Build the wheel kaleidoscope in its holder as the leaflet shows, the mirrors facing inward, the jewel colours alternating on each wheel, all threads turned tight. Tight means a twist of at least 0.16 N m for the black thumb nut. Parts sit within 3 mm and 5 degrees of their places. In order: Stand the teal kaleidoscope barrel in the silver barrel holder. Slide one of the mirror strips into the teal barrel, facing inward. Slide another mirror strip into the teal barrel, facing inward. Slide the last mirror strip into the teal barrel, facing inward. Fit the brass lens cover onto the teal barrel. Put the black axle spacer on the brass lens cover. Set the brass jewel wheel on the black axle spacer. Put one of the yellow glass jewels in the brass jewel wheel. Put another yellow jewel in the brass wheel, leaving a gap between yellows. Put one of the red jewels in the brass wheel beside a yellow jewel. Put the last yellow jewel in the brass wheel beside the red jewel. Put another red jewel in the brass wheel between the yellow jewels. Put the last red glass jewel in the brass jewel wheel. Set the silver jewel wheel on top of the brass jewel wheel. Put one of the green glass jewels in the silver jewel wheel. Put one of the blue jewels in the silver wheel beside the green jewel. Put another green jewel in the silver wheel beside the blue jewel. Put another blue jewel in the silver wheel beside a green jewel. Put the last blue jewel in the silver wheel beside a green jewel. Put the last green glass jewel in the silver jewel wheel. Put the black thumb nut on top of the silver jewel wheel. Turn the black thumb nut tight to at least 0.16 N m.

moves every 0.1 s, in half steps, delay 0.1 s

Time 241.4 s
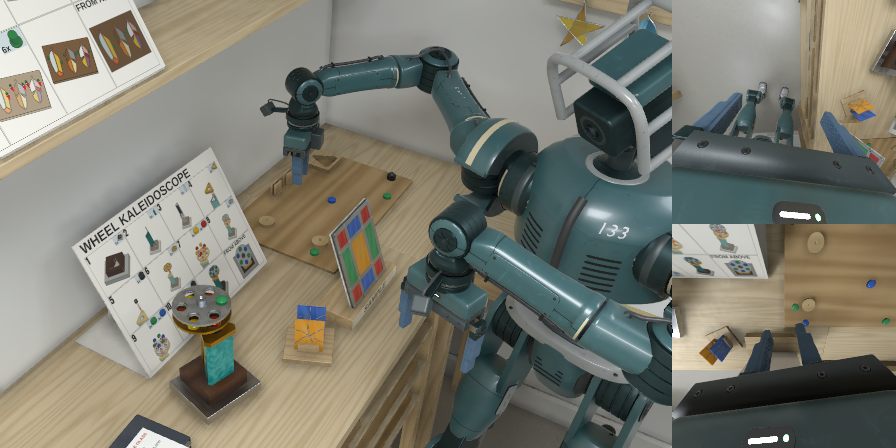C536 R499727602499600498527502596033e568673626 L553704453501600500431500573110e614665412

R537542608
R535550606e546516505
R534556605
R536560604
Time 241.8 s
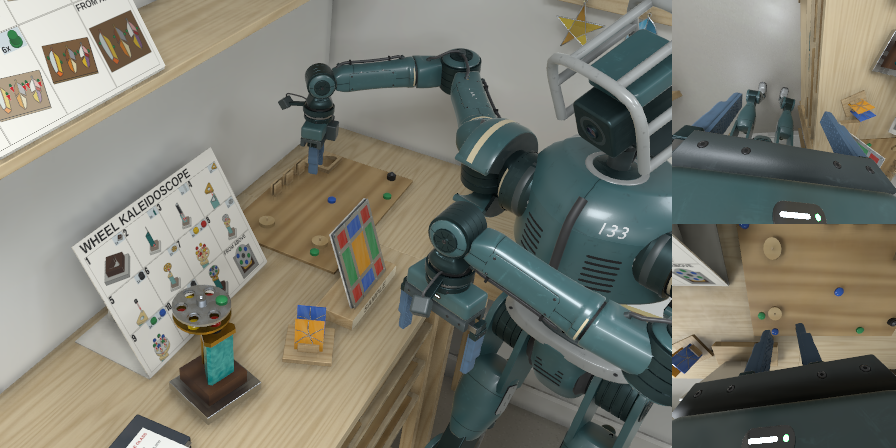C536 R507737626499600498527502596033e581674628 L553704453501600500431500573110e614665412

R536560604
R532556597
R528552585
R520550567
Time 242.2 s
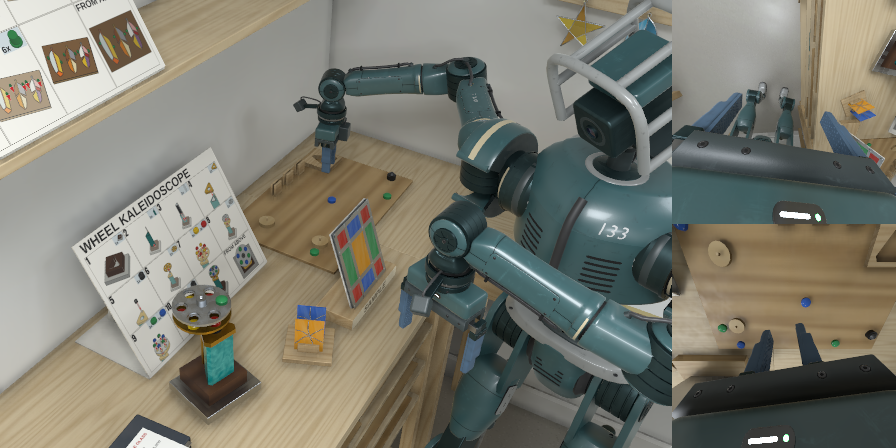C536 R515751648499600498527502596033e585679629 L553704453501600500431500573110e614665412

R515550547
R509554529
R506556516e494534499
R502558509
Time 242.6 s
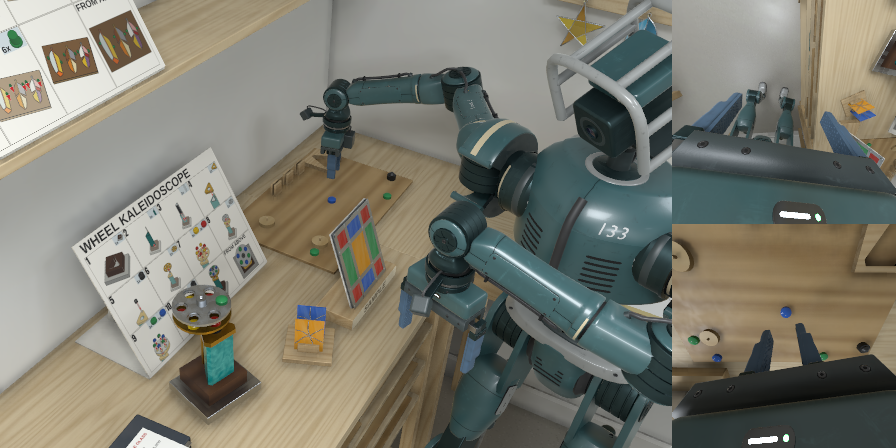C536 R518763657499600498527502596033e584685629 L553704453501600500431500573110e614665412

R499560504
R500550500
R500536500
R500520500
